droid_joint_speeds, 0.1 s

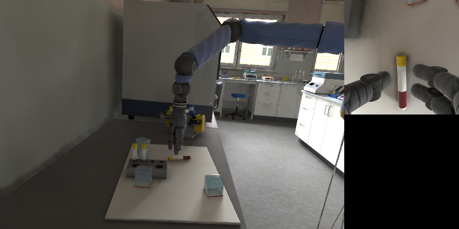R joints 96 32 -119 90 -63 4 -133, 838 -220 71, 3 0 -100, 18 -98 1, 28, tips 0 -26 177, 15 24 178, -15 24 178. Torso joints 823. Base. Camera 922 786 463, -6 -97 -24, -100 4 7

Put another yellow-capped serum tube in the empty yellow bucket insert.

[-0.08, -0.03, -0.04, -0.09, 0.08, 0.05, -0.27, 0.82, 0.000, 0.000, 0.000, 0.000, 0.000, 0.000, 0.000, 0.000, 0.000, 0.000, 0.000, 0.000, 0.00]
